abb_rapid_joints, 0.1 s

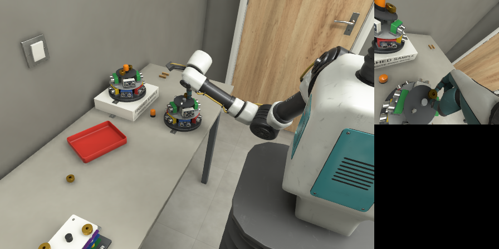R joints 18 25 97 -8 -96 59, 469 -458 119, 0 1 -100, 43 -90 -1, 6, tips 15 32 124, 15 62 125, 7 45 63, -10 42 56, -22 42 51. Torso joints 378. Base. Camera 148 464 737, 25 -74 -63, -92 -38 7
MoveAbsJ [17.9,24.7,97.2,-8.0,-95.9,59.1], vmax, fine, tool0;
g_MoveTo 6.3;
Set_thumb [14.5,31.9,123.5];
Set_index [15.4,61.7,125.1];
Set_middle [6.7,44.8,63.1];
Set_ring [-9.7,42.0,55.9];
Set_little [-22.0,41.9,50.9];
Set_torso [377.7];
Set_base [0.0,0.0,0.0];

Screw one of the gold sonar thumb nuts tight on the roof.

MoveAbsJ [20.2,22.0,94.4,-13.2,-98.7,62.7], vmax, fine, tool0;
g_MoveTo 0.0;
Set_thumb [17.6,45.4,119.4];
Set_index [18.3,45.4,119.5];
Set_middle [6.7,44.9,63.1];
Set_ring [-9.8,41.8,56.5];
Set_little [-21.6,41.5,51.3];
Set_base [0.1,0.1,0.0];
